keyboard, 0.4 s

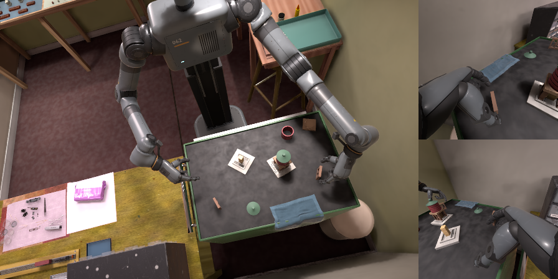R -256 1052 306, 64 71 30, 43 -1 -90, 55, tips 17 -2 124, 28 94 125, 6 44 75, -13 40 67. L 295 1096 286, -43 89 13, 12 -8 99, 48, tips 17 -2 124, 27 -89 125, 6 -44 75, -13 -40 66. Base. Camera 1167, -15 91 38, 99 17 0

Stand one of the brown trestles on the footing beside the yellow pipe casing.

R> x1 L> a3 f17 x9 thumb 0 -4 0 index -1 6 0
